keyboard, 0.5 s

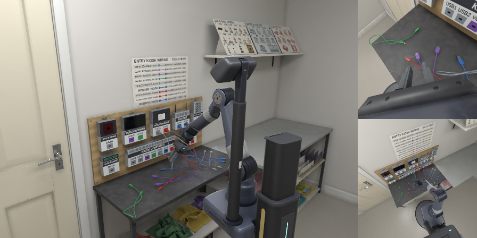R -50 658 1450, -58 80 -16, -27 0 96, 28. Base. Camera 820, 0 27 96, 100 0 0

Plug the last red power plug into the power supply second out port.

> a51 f84 s58 i1 q29 l1
